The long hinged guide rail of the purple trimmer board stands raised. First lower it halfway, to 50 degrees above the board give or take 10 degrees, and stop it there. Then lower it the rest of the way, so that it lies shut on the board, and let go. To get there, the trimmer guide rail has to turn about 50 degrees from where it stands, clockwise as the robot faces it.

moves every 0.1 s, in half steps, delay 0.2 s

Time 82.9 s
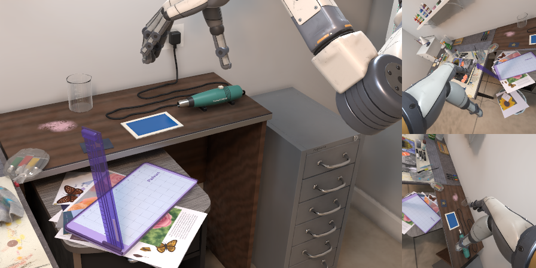C529 R507570556500600500403500525096t515488623i521606624m504606625r487607622l472604602e574553594 L500578447500600500596500474096t515512623i521394624m504394625r487393622l472396602e560570400

hold
Lm500502500
Li498500500m500519499r500511501l500502501
Li496500500m500544485r500542494l502524507
Li495500500m501555462r502563467l506554496
Lm502541456r503551448l507561468
Li498500500l504537454
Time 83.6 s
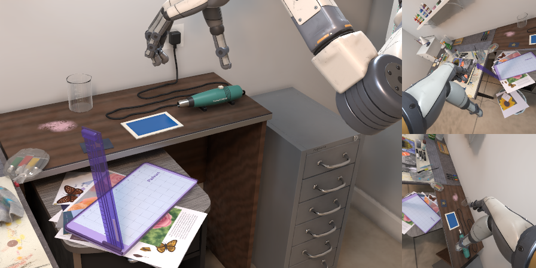C529 R507570556500600500403500526096t515488623i521606624m504606625r487607622l472604602e574553594 L500578447500600500596500474086t515512623i518395624m504428617r487422620l473411608e560570400

Lm501504487l502511463
Lm501501494l500500484
Lt500499500i500501500m500500495r500499495l501500495
L492502502500502500500t500488501i500511501l500500498
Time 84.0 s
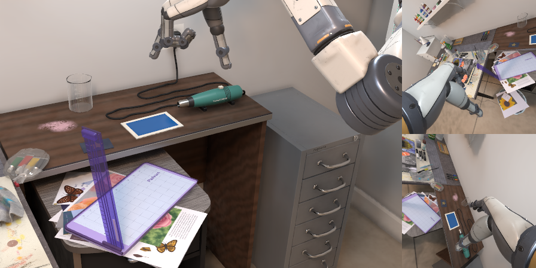C529 R507570556500600500403500526096t515488623i521606624m504606625r487607622l472604602e574553594 L500578447500600500596500474072t515512623i516395624m506456579r490460571l479461563e560570400

L478506506503504499500t500486501i500512501
L460510514505506498500t500485501i500514501r500500499
L441512520506508497500t500492501r500500499
L422514525506512497500t501477499i501524499m500500497r500500497l500500498
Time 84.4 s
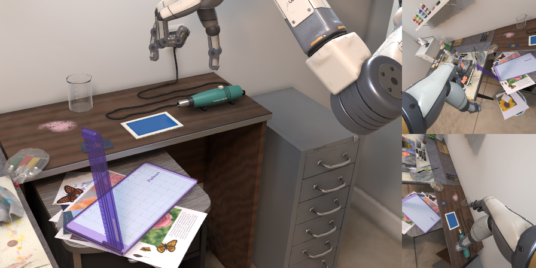C529 R507570556500600500403500526096t515488623i521606624m504606625r487607622l472604602e574553594 L496579448500600502596500472054t515500624i516406625m506456574r490459566l479461560e558571401

L410516530508514498500t500490500i500509500m500500499r500500499l500500499
L402516533511516497500t501479497i501520497m500500497r500500498l500499498
L400516532511516497500t499511500i499488500m500500502r500500502l500500501
L407514531510514499500
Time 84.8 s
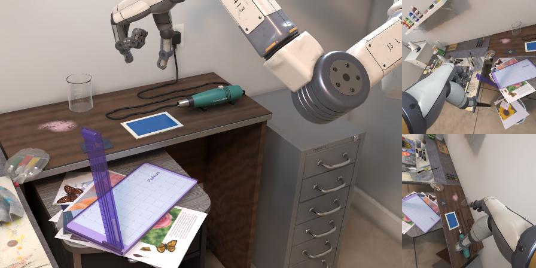C529 R507570556500600500403500526096t515488623i521606624m504606625r487607622l472604602e574553594 L479582453503600508593500463028t516483624i516424625m506456572r490460565l478461558e547573412

L418510528509512500500
L438508521507510499500
L456506514504508500500
L475504509
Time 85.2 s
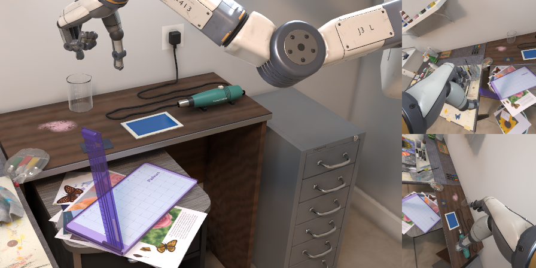C529 R507570556500600500403500526096t515488623i521606624m504606625r487607622l472604602e574553594 L459584459507599515589500454043t515493625i515413625m506456574r490460566l478461559e535568428

L489500503
hold
hold
hold
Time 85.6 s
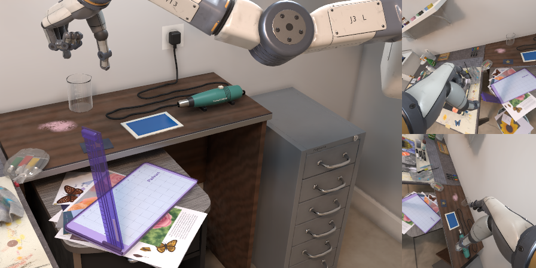C529 R507570556500600500403500526096t515488623i521606624m504606625r487607622l472604602e574553594 L455585460508599516588501452044t515494624i515413625m506456574r490460566l478461559e532563435

R500506500 L500506500
R500518500e500518500 L500518500e500518500
R500534500e500534500 L500534500e500534500
R500546500e502544501 L500548500e501544498
R500548500e502542501 L500548500e501544498
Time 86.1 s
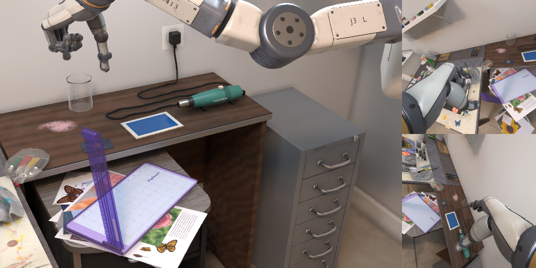C529 R507571556500600500403500526096t515488623i521606624m504606625r487607622l472604602e574555594 L455587460507599516588501452044t515494624i515413625m506456574r490460566l478461559e532565434

R500538500e502536501 L500538500e500536500
R500532500e500532500 L500532500e500532500
R500530500e500532500 L500530500e500532500
R500534500e500536500 L500534500e500536500
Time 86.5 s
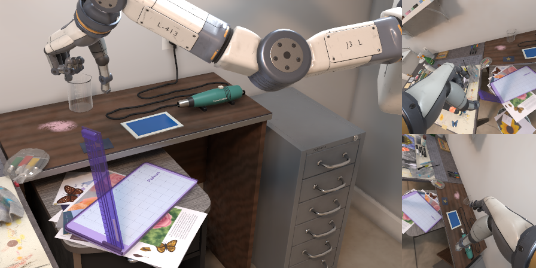C529 R507581556500600500403500526096t515488623i521606624m504606625r487607622l472604602e574564594 L455597460507599516588501452044t515494624i515413625m506456574r490460566l478461559e532574434

R500534500e498538499 L500534500e499536502
R500524500e497530496 L500524500e499528502
hold
hold
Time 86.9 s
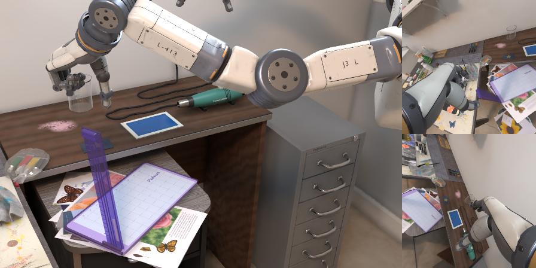C529 R507588557500600500403500526096t515488623i521606624m504606625r487607622l472604602e574572594 L455604460507599516588501452044t515494624i515413625m506456574r490460566l478461559e532582434

R500498500
hold
hold
L497524496t500495500i500506500
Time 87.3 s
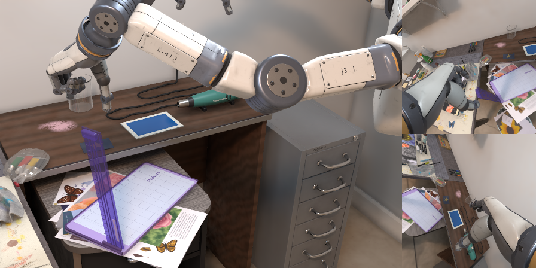C529 R507589556500600500403500525096t515488623i521606624m504606625r487607622l472604602e574573594 L455605460507599516588501452044t515494624i515413625m506456574r490460566l478461559e532583434

L494548494
L495562497t500495500i500506500
L496562503t500496500i500505500
L500550504t500497500i500505500
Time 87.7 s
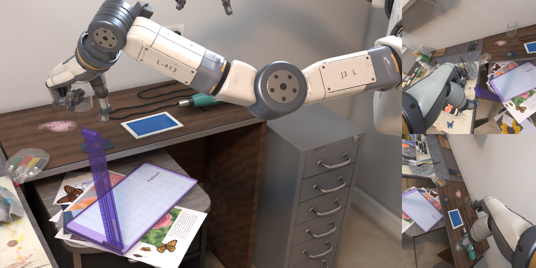C529 R507589556500600500403500526096t515488623i521606624m504606625r487607622l472604602e574573594 L454612459507599516588501452038t515490624i515418625m506456574r490460566l478461559e532585434

L502536505t500497500i500505500
L501518503t501497500i500505500
L500506500t501496500i500505500
Lt500496500i500505500
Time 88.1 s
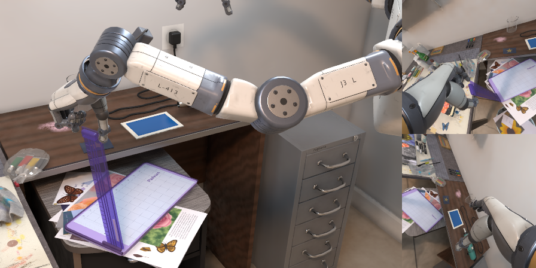C529 R507590557500600500403500526096t515488623i521606624m504606625r487607622l472604602e574573594 L454622460507599515588501452031t515486624i515424625m506456574r490460566l478461559e534592434

Lt500496500i500505500
Lt500496500i500504500
Lt500495500i500505500
Lt500495500i500505500
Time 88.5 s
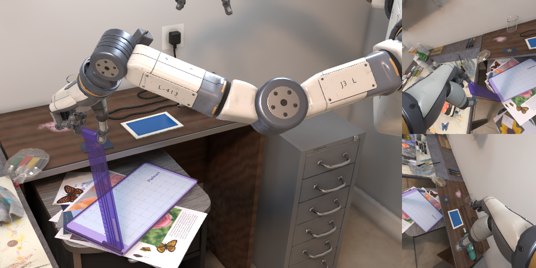C529 R507590557500600500403500526096t515488623i521606624m504606625r487607622l472604602e574573594 L454622460507599516588501452024t515482624i515429625m506456574r490460566l478461559e534592434

Lt500495500i500505500
Lt500495500i500505500
Lt500496499i500504499
Lt501490498i501510497m500500498r500500498l501500498
Lt501484496i502516495m500500497r500500497
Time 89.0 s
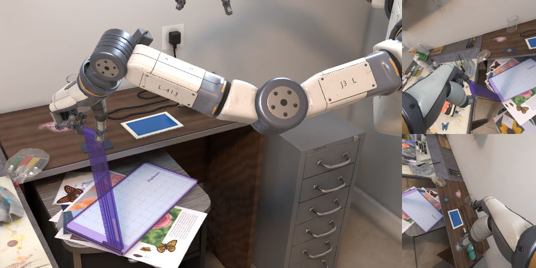C529 R507590557500600500403500526096t515488623i521606624m504606625r487607622l472604602e574573594 L454622460507599515588501452017t515477625i515434626m506456574r490460566l478461559e534592433

Lt501483496i502517495m500500497l501499497
Lt501482496i502517495m500500497r500500497
Lm500500497r500500497l501500498
Lm500500497l500500498
L502500501t502482495m500500497r500500497l500500498
L505498507
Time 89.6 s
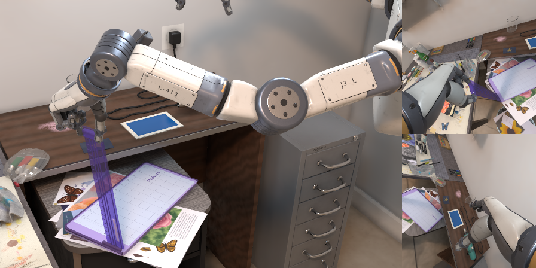C529 R507590557500600500403500526096t515488623i521606624m504606625r487607622l472604602e574573594 L454622460507599515588501452016t515476624i515435625m506456570r490460562l479460556e534592434

L509498516m500500497r500500497l500499498
L518496530
L526494544497500501500m500500497r499499498l500499498
L533496560
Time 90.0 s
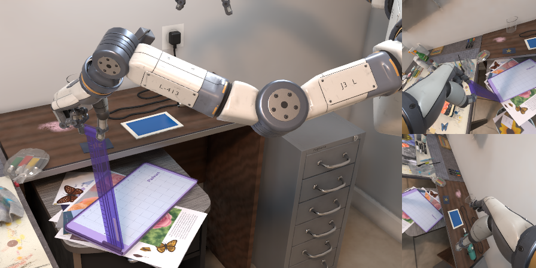C529 R507590557500600500403500526096t515488623i521606624m504606625r487607622l472604602e574573594 L455622462507599516588501452016t515476624i515435625m506456567r491460559l479460554e534593433

L538498571497498501500
L543504579497498501500m500499499r500499499l500499499
L546510582496500503500
L547518585496500503500
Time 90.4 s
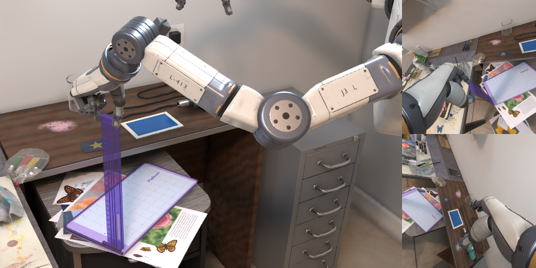C529 R507590556500600500403500526096t515488623i521606624m504606625r487607622l472604602e574573594 L462621475506599514588501452016t515476624i515435625m506456564r490459557l478459552e536598433

L547526588497500501500r500499499
L546532587497500501500
L544538581497500501500
L538540571497500501500
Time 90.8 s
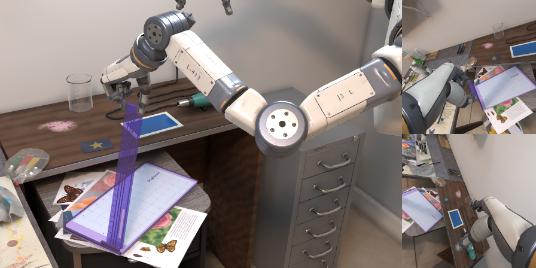C529 R507590556500600500403500526096t515488623i521606624m504606625r487607622l472604602e574573594 L472624494504599511588502452016t514476624i515435625m506455563r490458556l478458551e537604437

L535542565497500501500
L529538555497500501500
L523534545497500501500
L515526531
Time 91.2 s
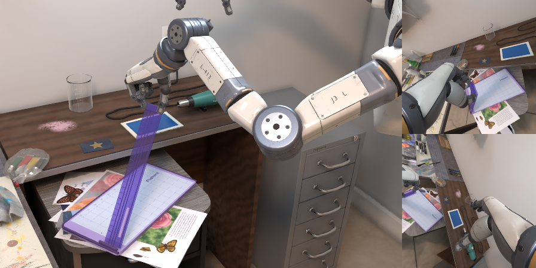C529 R507590557500600500403500526096t515488623i521606624m504606625r487607622l472604602e574573594 L481632510504600509588501452016t514476624i515435625m506455563r490458556l478458551e538610445

L508518518
L505508507500500500500
hold
hold
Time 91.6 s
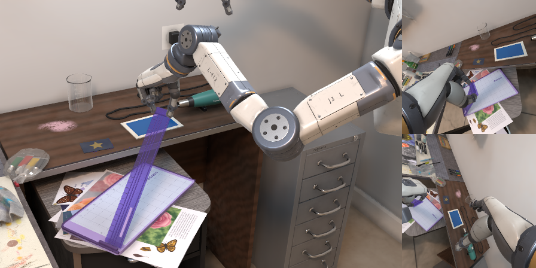C529 R507590557500600500403500526096t515488623i521606624m504606625r487607622l472604602e574573594 L485638517503600508588501452016t515476624i515435625m506455563r490458556l478458551e539613449

L498500499
hold
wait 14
L503508506
L509516516
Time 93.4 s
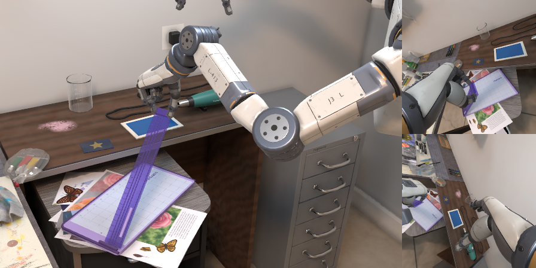C529 R507590557500600500403500526096t515488623i521606624m504606625r487607622l472604602e574573594 L485638518503600508588501452016t515476624i515435625m506455563r490458556l478458551e540613449

L514530528499500502500
L520542538497500501500
L525558546497500501500
L528570549496500503500e516520529
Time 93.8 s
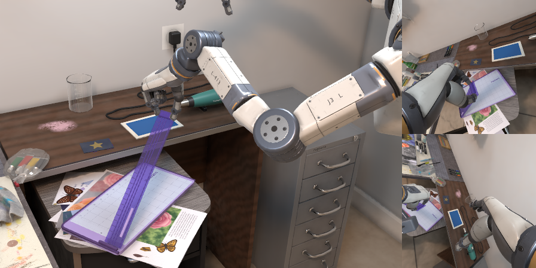C529 R507590556500600500403500526096t515488623i521606624m504606625r487607622l472604602e574573594 L487643522503600507588501452016t515476624i515435625m506455563r490458556l478458551e540615451

L528580549
L524584548497500501500
L522588542496500503500
L520588538t500482495i503518494
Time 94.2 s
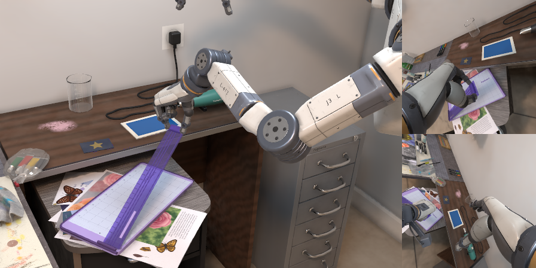C529 R507589557500600500403500526096t515488623i521606624m504606625r487607622l472604602e574573594 L493659533502600505588501452016t515476624i515435625m506455563r490458556l478458551e544619458

L518586530499500502500
L512580523497500501500
L509570516497500501500
L507564513499500502500
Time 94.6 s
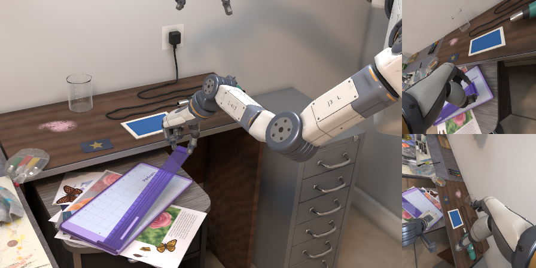C529 R507590557500600500403500526096t515488623i521606624m504606625r487607622l472604602e574573594 L497678540500600503588501452016t515476624i515435625m506455563r490458556l478458551e549624467

L504552509499500502500e505496523
L502540505e497490519
L500530504e497490514
L501524503500500500500e498494512
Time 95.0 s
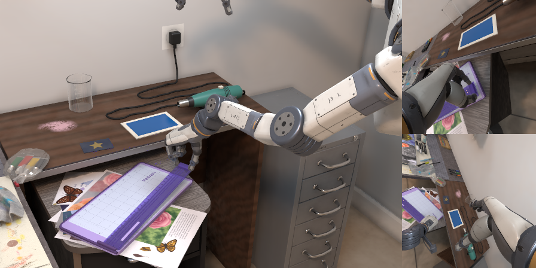C529 R507590557500600500403500526096t515488623i521606624m504606625r487607622l472604602e574573594 L498691543499600501588501452016t515476624i515435625m506455563r490458556l478458551e552625474

L500516500e500494509
L500512500e498494508
L500508500e496494507
L498508499e497494505
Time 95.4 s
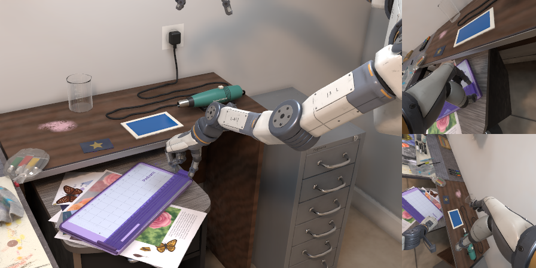C529 R507589556500600500403500526096t515488623i521606624m504606625r487607622l472604602e574573594 L498696543499600501588501452016t515476624i515435625m506455563r490458556l478458551e552623477

L498506499e497494505
L500506500e497496505
L500506500e497496505
L500506500e497496505
